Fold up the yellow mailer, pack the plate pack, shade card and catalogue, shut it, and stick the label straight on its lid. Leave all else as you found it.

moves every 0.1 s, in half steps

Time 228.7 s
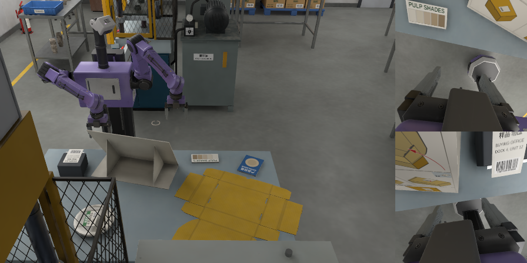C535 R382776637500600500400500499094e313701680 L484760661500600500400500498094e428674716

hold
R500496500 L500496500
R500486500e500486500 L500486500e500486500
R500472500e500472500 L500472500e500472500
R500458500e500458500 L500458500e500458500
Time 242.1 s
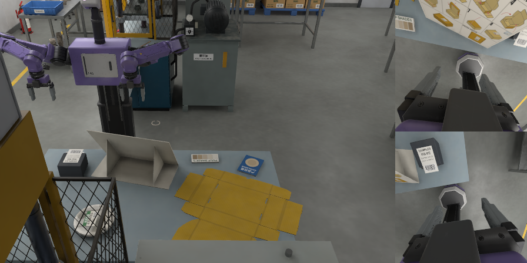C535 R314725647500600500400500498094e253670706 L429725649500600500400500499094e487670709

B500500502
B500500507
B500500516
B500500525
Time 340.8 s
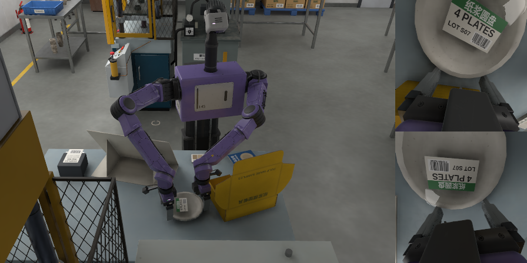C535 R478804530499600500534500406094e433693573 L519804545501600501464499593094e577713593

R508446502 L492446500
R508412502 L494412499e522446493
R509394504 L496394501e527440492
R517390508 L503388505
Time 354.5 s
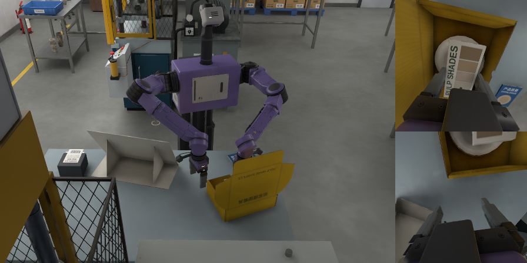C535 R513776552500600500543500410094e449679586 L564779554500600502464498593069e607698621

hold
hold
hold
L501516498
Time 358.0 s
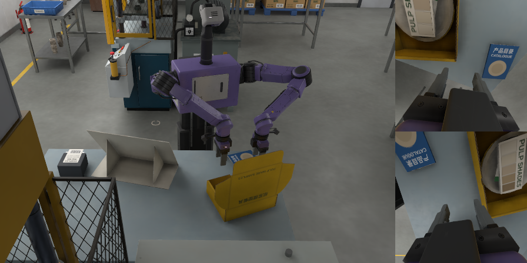C535 R543778592500600499525499403060e477670589 L591777597500600501476499597059e643689650

R554504569502510501500 L567500613503508499500e564512618
R536502547 L545500577502506501500
R516500522 L522500538
hold
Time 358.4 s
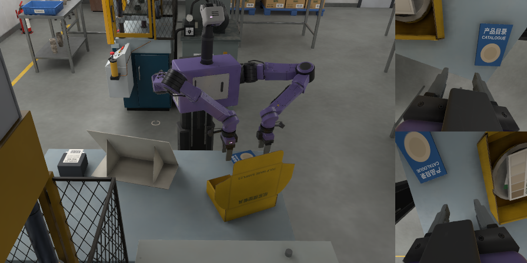C535 R550778600499600500522500402060e486669591 L599777610500600501479499598059e651691666

hold
hold
B499500501
B490500510
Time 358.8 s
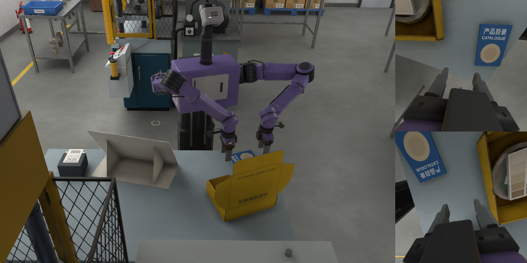C535 R549778600499600500522500402060e486670591 L598777610500600502479498598059e651691666

B475499525
R500498506 B462499540
L497494514 B457498545
B461498540
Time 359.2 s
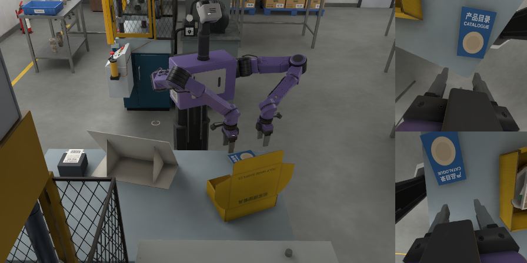C535 R554778620499600500533500405060e490670601 L601777635500600501468499595059e648691692

B474499527
hold
R500506482 L501506480
hold
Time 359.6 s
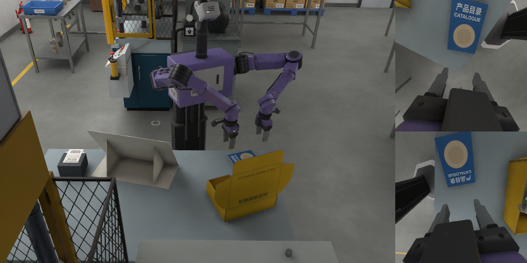C535 R554778623499600500536500407060e493669606 L601778640500600502465498594059e646691705

hold
R497496510498500499500
hold
hold
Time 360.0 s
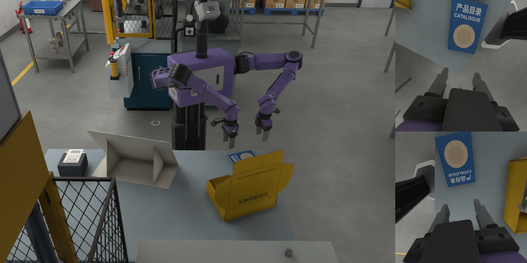C535 R554778625500600499535499406060e492669606 L601777641500600501465499594059e646691704

hold
hold
hold
hold
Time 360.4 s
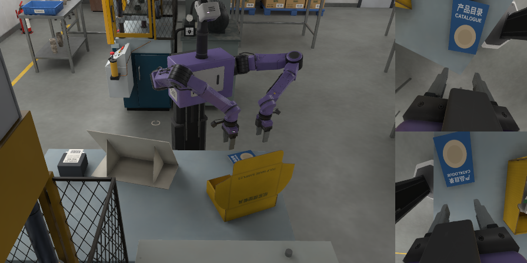C535 R554778624500600500535500406060e492669606 L601777640500600502465498594059e646691704

R501498503
R499508497 L500510500
R500532496 L499534502
R498554495 L498556504
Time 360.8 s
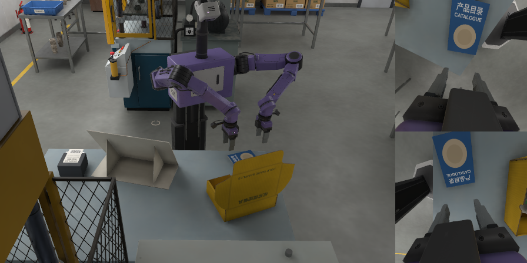C535 R554781624500600500535500406060e493670606 L601781641500600502465498594059e646692703

R500564496 L498568504
R499566497e525542494 L499570502
R498568499e525544494 L497570501
R497568501e526544497 L497568501
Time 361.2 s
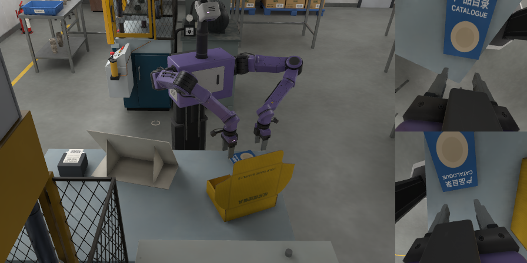C535 R554794623499600500535500406060e498678605 L601794641500600502465498594059e645696699

R498568499e525544499 L497568501
R498564499e522542500 L498564499
R498554499e518538500 L500554500
R500540500 L500540500
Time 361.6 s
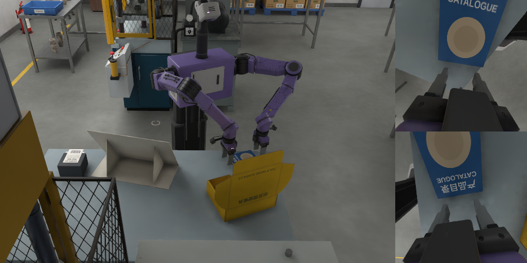C535 R554805623499600500535500406060e502685605 L601805641500600502465498594059e644702694

R499522502
R500508500
L500500500
hold
hold
